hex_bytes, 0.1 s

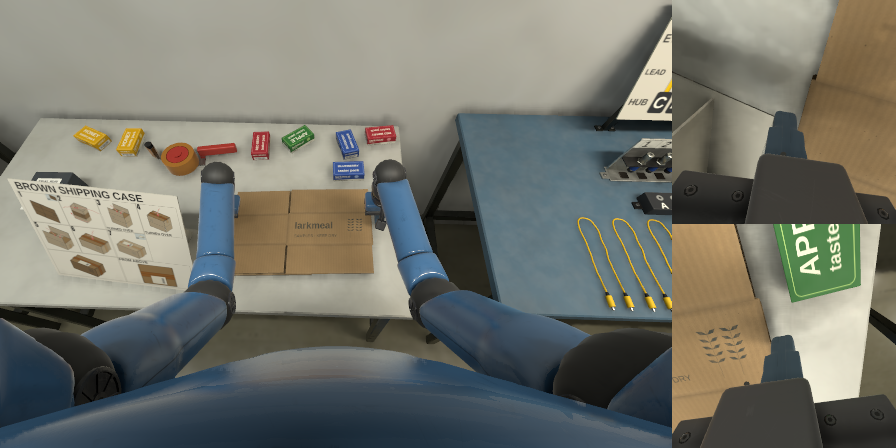R 128 815 456, 0 100 0, 100 0 1, 0. L -341 814 454, -26 97 0, 97 26 1, 0. Base. Head 0 61. Camera 1639, 0 88 48, 100 0 0

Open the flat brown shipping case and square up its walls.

7FF7F6864800800800FFF80181D861800800800FEB800800800800800
